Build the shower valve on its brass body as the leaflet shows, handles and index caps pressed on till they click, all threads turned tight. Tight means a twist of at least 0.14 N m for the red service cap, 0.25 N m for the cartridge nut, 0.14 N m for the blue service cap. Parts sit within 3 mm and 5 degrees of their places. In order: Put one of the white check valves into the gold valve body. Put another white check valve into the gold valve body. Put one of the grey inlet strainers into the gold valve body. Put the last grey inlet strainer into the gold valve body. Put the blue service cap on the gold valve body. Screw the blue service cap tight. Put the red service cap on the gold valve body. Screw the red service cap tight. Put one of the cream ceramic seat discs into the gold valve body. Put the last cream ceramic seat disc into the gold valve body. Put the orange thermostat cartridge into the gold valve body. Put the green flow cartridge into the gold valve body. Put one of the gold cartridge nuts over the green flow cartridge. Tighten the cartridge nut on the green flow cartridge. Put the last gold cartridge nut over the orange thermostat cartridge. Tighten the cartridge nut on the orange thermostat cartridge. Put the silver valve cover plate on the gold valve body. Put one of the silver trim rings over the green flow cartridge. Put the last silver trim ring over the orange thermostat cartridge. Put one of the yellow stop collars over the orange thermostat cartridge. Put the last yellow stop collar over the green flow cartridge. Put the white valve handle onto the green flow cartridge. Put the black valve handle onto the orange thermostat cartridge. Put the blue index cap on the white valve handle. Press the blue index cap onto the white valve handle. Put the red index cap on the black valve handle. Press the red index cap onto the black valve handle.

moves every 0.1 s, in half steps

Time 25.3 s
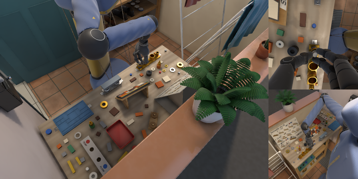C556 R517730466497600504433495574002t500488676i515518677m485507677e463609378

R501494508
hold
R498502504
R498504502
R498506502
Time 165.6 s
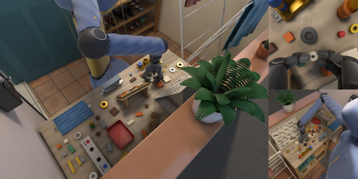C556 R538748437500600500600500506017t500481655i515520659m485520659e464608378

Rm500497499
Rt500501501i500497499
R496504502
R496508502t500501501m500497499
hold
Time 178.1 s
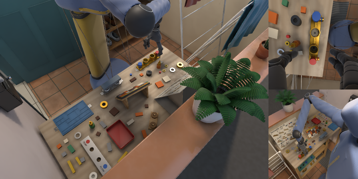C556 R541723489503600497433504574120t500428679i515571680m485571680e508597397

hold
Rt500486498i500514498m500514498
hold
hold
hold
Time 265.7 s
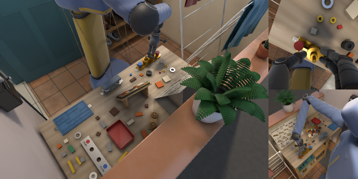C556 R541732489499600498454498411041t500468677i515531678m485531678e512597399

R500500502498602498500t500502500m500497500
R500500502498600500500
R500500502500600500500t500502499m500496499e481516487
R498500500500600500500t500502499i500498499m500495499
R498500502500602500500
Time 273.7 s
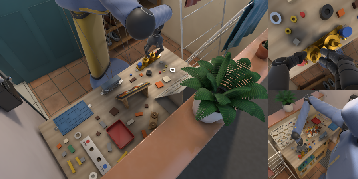C556 R541732489497600501400497503040t500468677i515531678m485531678e509600397

R498500502498600498500m500496499
R498500502498600500500
R498500502500598500500m500496500e477518487
R500500502500598500500
R498500502500600498500m500496500e479512489
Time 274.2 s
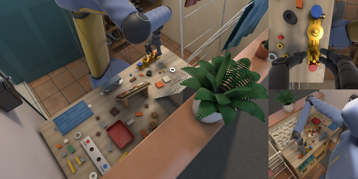C556 R541732488498600502441497581040t500468677i515531678m485530678e505604395

R498500502498600498500i500497499
R498500502498600500500
R498500504500600500500t500504500m500495499
R498500502500598500500e481516491
R500500502500596500500i500497500m500496499
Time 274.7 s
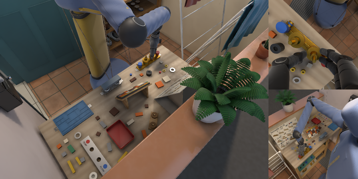C556 R540732488501600503527497596039t500468677i515530678m485530678e502608393

R500500504498596500500e492514497
R498500504498596498500
R498500504498596498500t500505499e492514497
R498502502500596500500
R500502504500594500500t500505498i500498499m500497499e496512500
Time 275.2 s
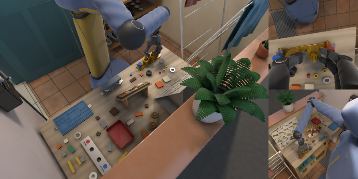C556 R540732489502600501591497541039t500468677i515529678m485529678e500611393

R500500504500594500500t500506498
R500500504498596500500e500510500
R498500504498588500500
R500500504498554500500
hold
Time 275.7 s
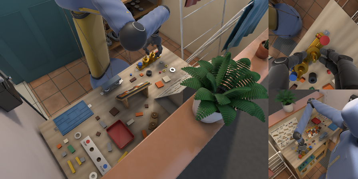C556 R540732489502600499597498476039t500468677i515529678m485529678e502613394

hold
R500500502500500498500t500505499i500499500m500499500
R500494502t500500499i500505500m500504500e498484496
R500488502500494500500t500499499i500506500m500505500e508462497
R502486502500464500500t500498499i500506500m500505500e510454499
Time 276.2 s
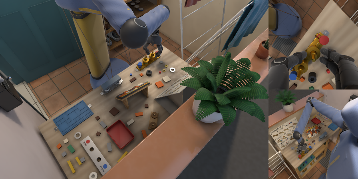C556 R540731489503600500598497480043t500468676i515534678m485533678e503609394

R498490502500432500500t500497500i500503500e500472498
R498492502500414500500t500496501e492484493
R498496500500408500500e490490493
R498498500500408500500
R500498500500406500500
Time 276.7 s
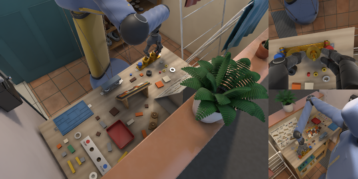C556 R540730489503600501583497556049t500464677i515536678m485535678e503604394

R500498502500406500500e496488496
R500498502500406500500
R502496502500406500500
R500496502500406502500e502488500
R500498502500406500500e498500500
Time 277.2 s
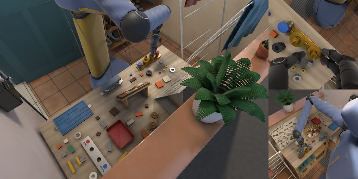C556 R541730489500600503510497599050t500464677i515536678m485535678e504601394

R500498502500406500500
R500498502500404500500
R502496504500402500500
R502498504500402500500e510486505
R500498504500402500500
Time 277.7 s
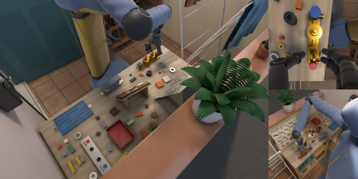C556 R541730488498600502429498570050t500464677i515536678m485535678e506600395

R500500504500402500500
R498508504500402500500e513496509
R498516504500406500500t500503500i500497500m500497500e515496509
R498516504500438500500t500505500i500495500m500495500
R500510502t500505500
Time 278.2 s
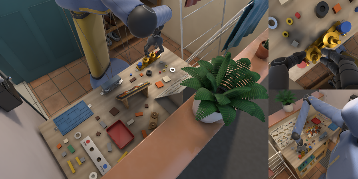C556 R541734489497600500400497505044t500467677i515533678m485533678e511598398

R500506502500496498500t500505500i500500501m500500501
Rt500506498i500495499m500495499
Rt500514496i500488497m500488497
R498498502500506500500t500521493i500482495m500481495
R498498502500536500500t500520493m500482495
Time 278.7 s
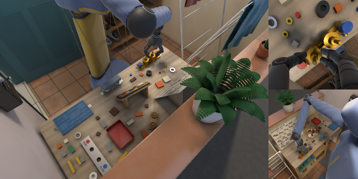C556 R541734489498600500400498509040t500469676i515532678m485531678e510599398

R498498502500572500500t500521493i500482495m500482495e483510489
R498498500500592500500i500483495
R498498500498596500500
R498498502498596500500e483514489
R498498502500596500500
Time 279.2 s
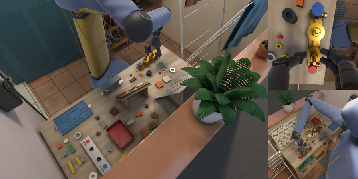C556 R541734488499600502439498579040t500469676i515531678m485531678e507603396

R498498504500598500500
R498498504500596500500e481518491
R498498504500572500500
R498498504500542500500
R494498502500520500500i500482495m500486496
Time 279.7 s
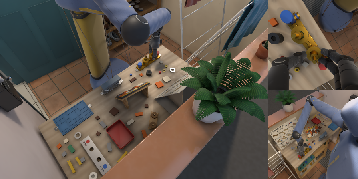C556 R542734488501600503496498600039t500468676i515532678m485528677e504606394

R492498503500508500500
hold
hold
R494498504500520502500
R494498504500536502500
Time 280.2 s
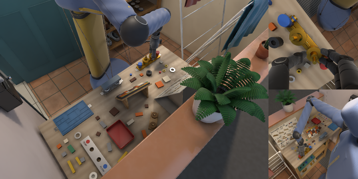C556 R541734488500600503507497600039t500468676i515531678m485529678e503606394

R496498504500528500500
hold
R500498502500500500500
hold
hold
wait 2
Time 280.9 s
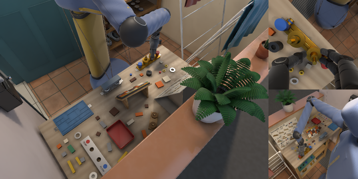C556 R541734488501600503514497599040t500468676i515531678m485530678e502607394

R498496504t500518495i500487497m500488497
Rt500507498i500495499m500495499
R498494504t500499500i500501500m500501500
R498492504t500498500i500502500m500502500
R498488502t500498500i500503500m500503500
R498484502498494500500t500498500i500503500m500503500
R500482502498460500500
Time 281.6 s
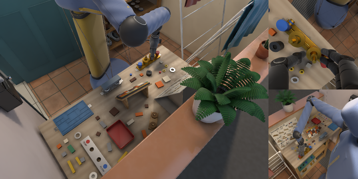C556 R540732488501600502512497599046t500465677i515534678m485533678e503606394

R500484504500424502500i500501500m500502500e506478500
R500488502500406502500t500499500e506478500
R500494502500402500500e506484502
R502496504500402500500
R500498504500402500500
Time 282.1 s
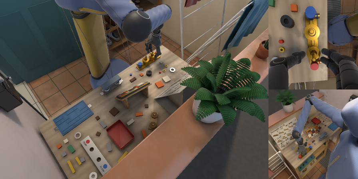C556 R541730489499600502437498578049t500463677i515535678m485535678e506601395

R500500504500402500500e510488505
R500508504500402500500
R500514504500404500500t500503500i500498500m500498500
R498516504500436502500t500505500i500495500m500495500e506504502
R498512502500472500500t500505500e502502502
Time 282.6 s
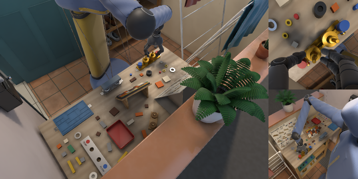C556 R541733489497600500400497508045t500466677i515533678m485533678e510600398

R500506502t500505500i500495500m500495500
Rt500508498i500495499m500495499
Rt500518494i500487496m500487496
Rt500528489i500479493m500479493
Ri500479493m500478493
R498498502t500528489i500478493m500478493
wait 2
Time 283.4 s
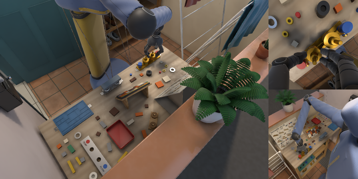C556 R541734489498600500400498505039t500469676i515531677m485531678e510600398

R498498502500520500500
R498498502500540500500
R498498502500546500500
R498498502500546500500
R498498504500532500500
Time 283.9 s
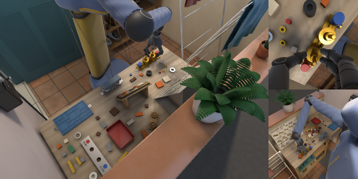C556 R541734488498600501407497536040t500469676i515531677m485531678e508602397

hold
hold
R498496506t500521493i500484496m500483495
Rt500507498i500494499m500494499
R498496504t500499500i500501500m500501500
Rt500498500i500502500m500502500
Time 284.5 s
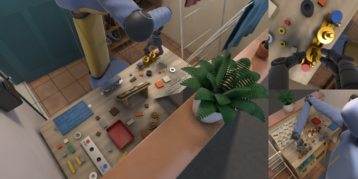C556 R541734489498600501408497538044t500466676i515533678m485532678e508603397

Rt500498500i500503500m500504500
R500494502t500498500
R498474502i500502500e498478498
R498446500t500496500i500503500m500503500
R494408492500494500500t500490500i500509500m500509500
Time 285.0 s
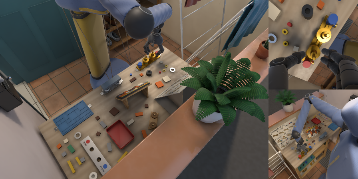C556 R541727488498600501408497539052t500462676i515537678m485537678e508598396

R487382479500488500500
R473384452500484500500e423422457
R459404422498482502500i500503500e392430443
R450440401500480502500e366460440
R445468389500480502500e350482439
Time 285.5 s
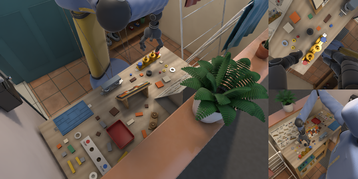C556 R532704470498600501403498524067t500455676i515544678m485544678e485581384

R440492384500482502500e342500446
R440498384498482500500
R440504382498482500500
R440504380498480500500
R438504380498480500500
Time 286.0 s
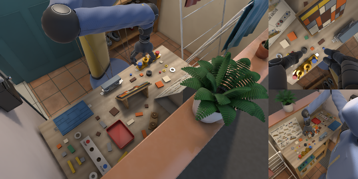C556 R516704437498600501400498506067t500455676i515544678m485544678e443583373

R438504378498482500500e347516496
R440502378498482500500
R440502378498480500500
R438504378498480500500
R438504380498482500500
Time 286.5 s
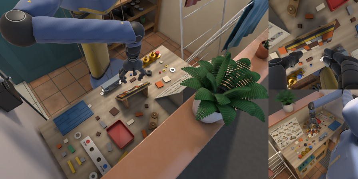C556 R500706403498600501401498488067t500455676i515544678m485544678e405589375

R440504378498482500500
R440504378498480500500
R440504378498480500500
R442502377498482500500e437518522
R440502378496482500500e447518521
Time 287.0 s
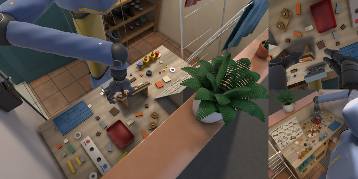C556 R484708370498600501404498471067t500455676i515544678m485544678e383594381

R440502378496480498500e459516517
R440502378496480500500e473510512
R440502378498482500500
R442502375498482500500
R442502375496480500500
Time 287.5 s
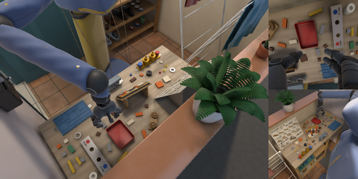C556 R468709337498600501411499454067t500455676i515544678m485544678e375597384

R442506377496480500500
R442510377496482500500
R444530383496482500500
R451554395496480500500
R463576420496482500500
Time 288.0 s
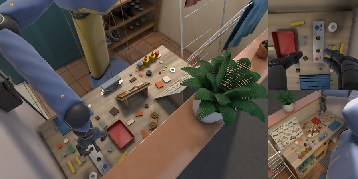C556 R454719306498600501421499439067t500455676i515544678m485544678e382595381

R477586449496484498500
R488576477494490500500
R495560492
R502540500496498498500
R502524502
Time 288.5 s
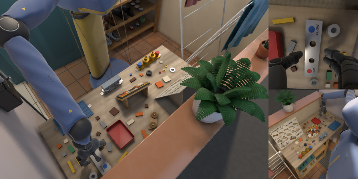C556 R451737301499600500425499434067t500455676i515544678m485544678e392596378

R502512504
R502504504
hold
hold
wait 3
R500494504
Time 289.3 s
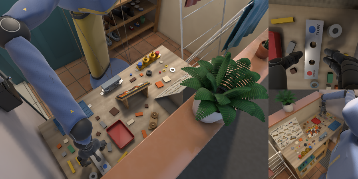C556 R452738301499600499425499434067t500455676i515544678m485544678e392596378

hold
hold
hold
R502504502
R504514502500502502500
R502520502
